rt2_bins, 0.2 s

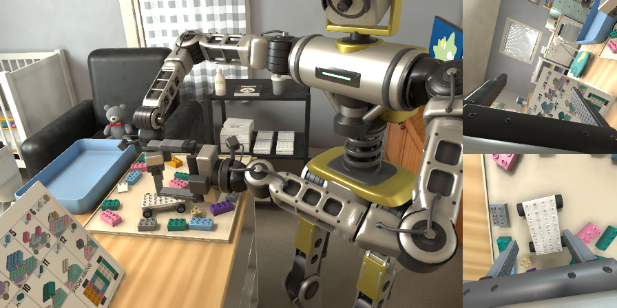R 390 -389 98, 0 0 -100, -47 -88 0, 78. L 499 -126 302, 58 -81 -1, -12 -7 -99, 110. Base. Camera 787 502 686, -53 -71 -47, -78 62 -6

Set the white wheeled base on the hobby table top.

0 128 128 128 128 128 128 74 123 139 89 102 219 154 0 128 128 128
